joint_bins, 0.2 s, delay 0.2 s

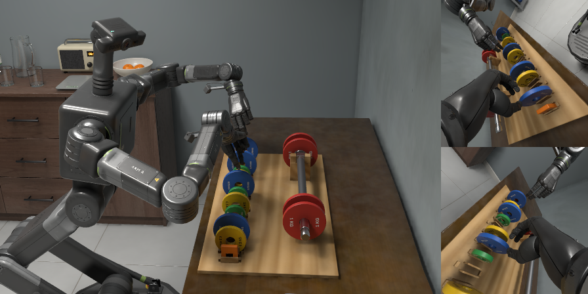R joints 81 26 -65 112 70 -70 -16, 460 34 146, 35 1 -94, -1 100 1, 21, tips 15 29 124, 23 65 126, 6 64 125, -10 40 66, -21 39 60. L joints 70 77 -53 111 111 -66 -67, 457 300 146, 34 1 -94, -2 100 0, 21, tips 15 -29 124, 24 -64 125, 7 -65 126, -10 -40 66, -21 -40 59. Torso joints 191. Base. Camera 615 -1563 951, -12 90 -42, 99 11 -3

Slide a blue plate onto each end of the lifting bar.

123 129 124 127 124 131 127 54 128 128 128 128 128 128 128 128 128 128 128 128 128 128 128 130 130 114 129 127 139 123 56 128 128 128 128 128 128 128 128 128 128 128 128 128 128 128 128 128 128 128
